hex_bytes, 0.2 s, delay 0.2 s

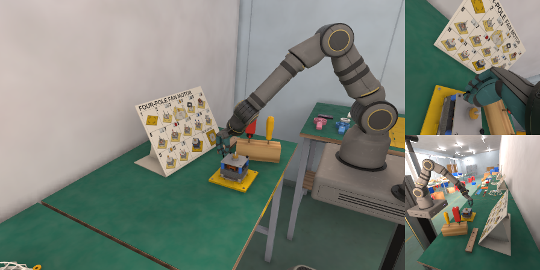R 83 457 891, 5 100 3, -52 0 85, 5, tips 13 31 104, 20 49 105, 5 48 104. Base. Camera 577, 0 40 92, 100 -1 0

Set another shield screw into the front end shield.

7FD80681F8A18D07F5F8B800800800800800800800800800800800800
